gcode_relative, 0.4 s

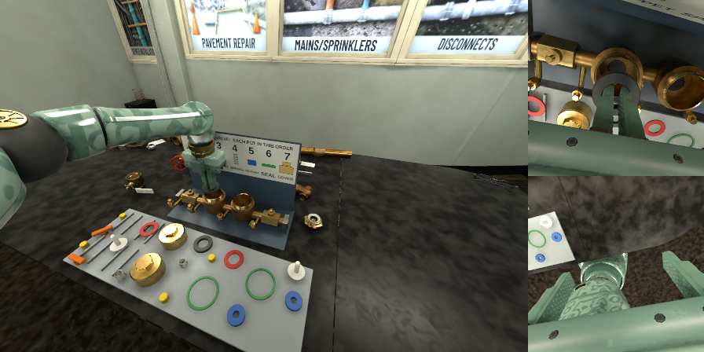R 339 -285 408, 0 -1 -100, -25 -97 0, 110. L 652 221 132, -1 1 -100, -21 -98 0, 8. Base. Head 6 36. Camera 215 9 501, 81 8 -59, 10 -100 0

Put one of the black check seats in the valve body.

T2 G91 G1 X4.7 Y0.0 Z-25.6 A0.0 B0.0 C0.0 S11.0
